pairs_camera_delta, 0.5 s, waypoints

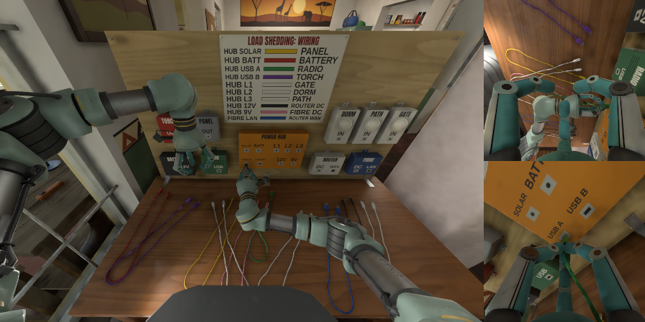R 20 43 735, -2 -61 79, 13 78 61, 1, tips 0 -9 146, 7 4 144, -6 5 146. L -156 25 539, 0 81 59, -50 -51 70, 32, tips 0 24 132, 21 -12 132, -21 -12 133. Base. Head 0 36. Camera 608, 0 -81 -59

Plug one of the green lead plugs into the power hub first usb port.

R: position x=+1 y=-7 z=+8 rotation rx=+0.0 ry=+0.1 rz=+0.1 grip=+3 thumb thumb_x=+0 thumb_y=+15 thumb_z=-8 index index_x=-16 index_y=-9 index_z=-11 middle middle_x=+19 middle_y=-12 middle_z=-13 | L: position x=+0 y=+0 z=+0 grip=+1 thumb thumb_x=+0 thumb_y=+0 thumb_z=-1 index index_x=+1 index_y=+0 index_z=+1 middle middle_x=+0 middle_y=+0 middle_z=+0 | base forward=+0 left=+0 turn_left=+0.0
